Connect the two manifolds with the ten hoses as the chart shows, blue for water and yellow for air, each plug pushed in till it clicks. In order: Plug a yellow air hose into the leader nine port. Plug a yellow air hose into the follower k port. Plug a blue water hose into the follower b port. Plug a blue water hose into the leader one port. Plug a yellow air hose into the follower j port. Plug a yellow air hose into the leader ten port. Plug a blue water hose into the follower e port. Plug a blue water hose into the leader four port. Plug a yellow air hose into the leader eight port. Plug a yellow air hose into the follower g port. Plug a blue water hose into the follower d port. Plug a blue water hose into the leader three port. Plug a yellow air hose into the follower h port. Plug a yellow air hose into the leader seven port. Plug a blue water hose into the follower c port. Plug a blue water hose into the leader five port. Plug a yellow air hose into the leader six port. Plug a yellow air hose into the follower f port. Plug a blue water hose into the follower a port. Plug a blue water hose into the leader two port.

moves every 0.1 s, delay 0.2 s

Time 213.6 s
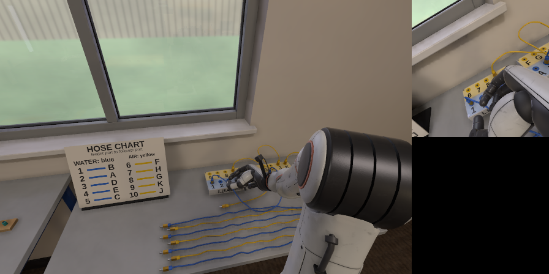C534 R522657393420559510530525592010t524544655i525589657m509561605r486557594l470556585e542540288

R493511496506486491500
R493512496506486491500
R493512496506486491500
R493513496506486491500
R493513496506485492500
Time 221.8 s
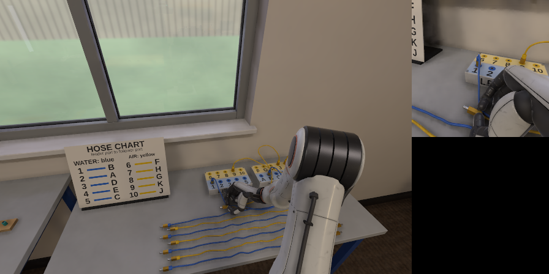C534 R524692387448585488477500597000t524549656i526576655m509562596r487557586l470557578e550553312

R500490499t503524487i504480489m500501496r500501497l500501497
R500486499
R500481500t503525486i504480488m500502498r499502498l500501498
R500479500
R500480500
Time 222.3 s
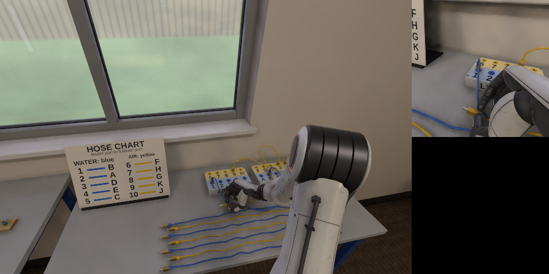C534 R524686387448585488477500597000t524549657i527575657m509563590r486558581l469559573e549550308

R500486499i504479487r500502499
hold
hold
R500499500
hold
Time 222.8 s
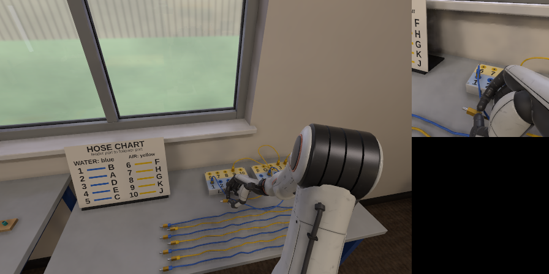C534 R524679387449585488477500597000t524549657i527575657m509564589r486561579l469559572e547547303

hold
R501498500
hold
R500499500
hold
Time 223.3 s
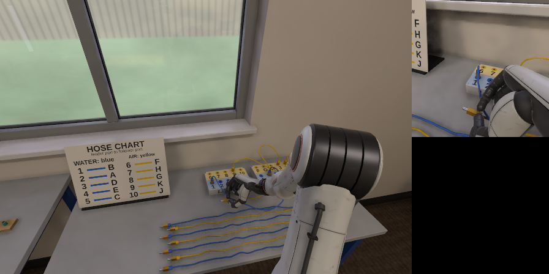C534 R524679387448585488477500597000t524549657i527575657m509564589r486561579l469559572e547547303

hold
hold
R500513499
R500525499
R500528499
R500522499
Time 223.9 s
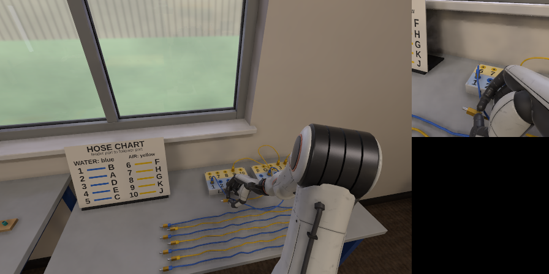C534 R524680387448585488477500597000t524549657i527575657m509564589r486561579l469559572e547548305

R500513499
hold
hold
hold
hold
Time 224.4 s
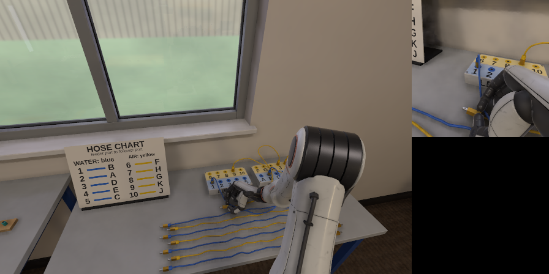C534 R524691387448585488477500597000t524549657i527575657m509564589r486561579l469559572e550553311

hold
R500499498
R500500498
hold
hold
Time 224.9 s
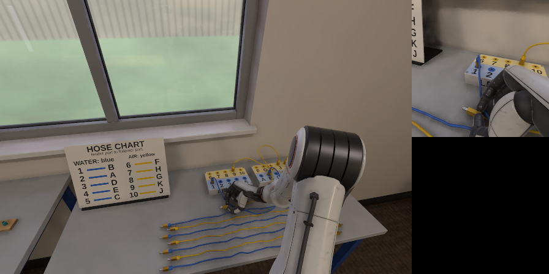C534 R524691387448585488477500597000t524549657i527575657m509564589r486561579l469559572e550553311

hold
Rt503526486
Rt503523488i503483489m500500501r500500501l500500501
Rt502511494i501496495m500499507r500500505l501499502
Rt500498499i498509499m499501510r500497511l502496508
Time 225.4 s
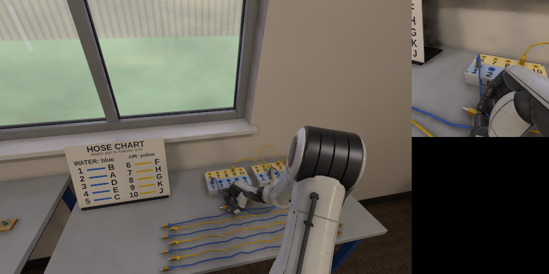C534 R524691387448585488477500597000t524549657i527575657m509564589r486561579l469559572e550553311

Rt500494500i498513500m499499513r500496511l501498507
Rt500492500i498513501r500498508l500499505
Rt500496499m500498505r500499504l500500502
Ri499502500l500500502
Rm500500501l500500502
